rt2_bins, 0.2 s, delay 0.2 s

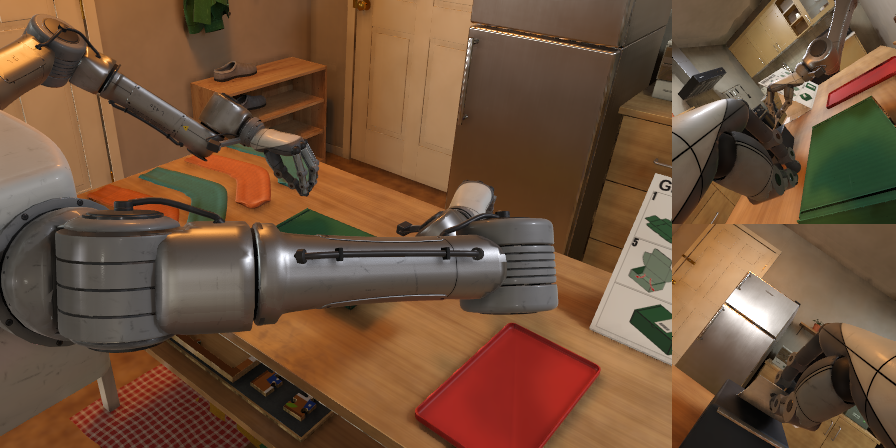R 860 -188 132, 70 13 -70, 69 13 71, 0, tips 18 44 133, 24 56 135, 7 56 134, -11 52 130. L 707 130 137, 16 -44 -88, -30 83 -47, 0, tips 18 -46 133, 26 -56 136, 7 -56 134, -11 -56 131. Base. Camera -106 -634 700, 67 55 -50, 65 -76 3

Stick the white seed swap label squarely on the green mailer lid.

0 111 152 141 128 125 124 255 128 128 128 128 128 128 128 128 128 128 129 128 128 128 128 128 128 128 255 128 128 128 128 128 128 128 128 128 128 128 128 128 128 128
